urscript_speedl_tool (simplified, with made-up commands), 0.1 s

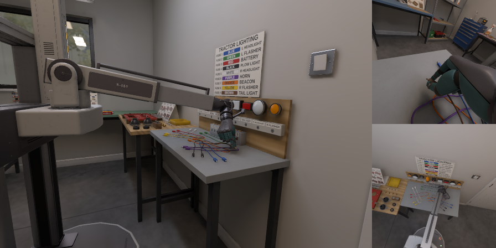R 236 250 878, 27 94 -21, -49 -5 -87, 0, tips 20 42 122, 16 63 122, 7 33 70, -8 29 63, -17 31 56. Base. Camera 1074, 0 17 99, 100 -2 0

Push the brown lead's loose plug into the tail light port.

speedl(in_tool([-0.019, 0.021, 0.054, -0.11, -0.03, 0.20]), a=5)
rq_move(255)
set_thumb([0.000, 0.000, 0.000])
set_index([0.000, 0.000, 0.000])
set_middle([0.000, 0.000, 0.000])
set_ring([0.000, 0.000, 0.000])
set_little([0.000, 0.000, 0.000])
set_base([0.000, 0.000, 0.00])
